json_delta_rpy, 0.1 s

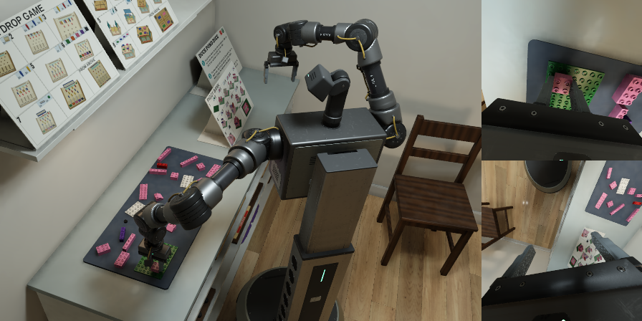R 453 61 1298, 0 0 -100, 0 100 0, 110. L -64 645 839, 0 0 -100, 52 85 0, 31. Base. Camera -1102 649 2266, 73 -21 -66, -22 -97 6

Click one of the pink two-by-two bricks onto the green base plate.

{"left": {"position": {"x": -0.1, "y": 0.0, "z": -2.4}, "grip": 0.00}}
